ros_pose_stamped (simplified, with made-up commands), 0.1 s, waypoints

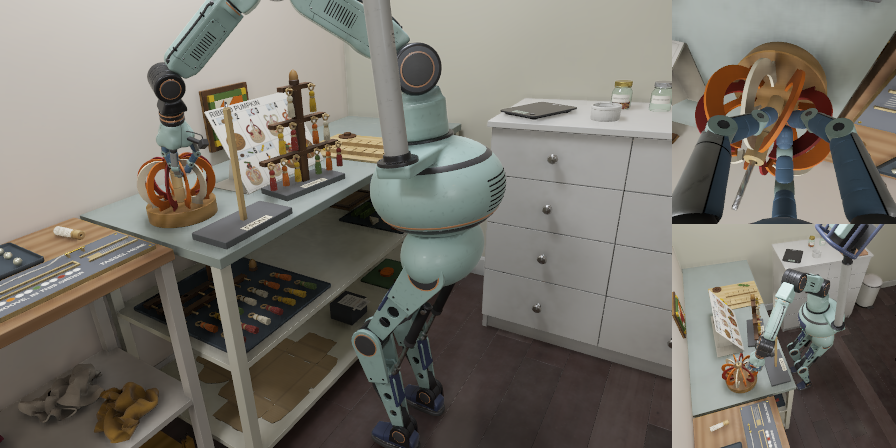R 500 324 915, 30 -18 -94, 39 92 -6, 11, tips 0 -16 147, 9 7 145, -10 7 146. Base. Camera -587 1119 1283, 54 -74 -40, -82 -57 -7
pose: {position: {x: 0.5001, y: 0.3239, z: 0.9150}, orientation: {x: 0.191, y: 0.966, z: -0.061, w: 0.166}}
gripper: {position: 0.0108}
thumb: {thumb_x: 0.0000, thumb_y: -0.0163, thumb_z: 0.1470}
index: {index_x: 0.0094, index_y: 0.0071, index_z: 0.1455}
middle: {middle_x: -0.0101, middle_y: 0.0068, middle_z: 0.1461}
base: {forward: 0.0000, left: 0.0000, turn_left: 0.000}

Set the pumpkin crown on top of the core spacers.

pose: {position: {x: 0.5000, y: 0.3239, z: 0.9149}, orientation: {x: 0.195, y: 0.965, z: -0.062, w: 0.165}}
gripper: {position: 0.0136}
thumb: {thumb_x: 0.0000, thumb_y: -0.0160, thumb_z: 0.1470}
index: {index_x: 0.0127, index_y: 0.0082, index_z: 0.1462}
middle: {middle_x: -0.0126, middle_y: 0.0075, middle_z: 0.1461}
base: {forward: 0.0005, left: -0.0006, turn_left: 0.000}
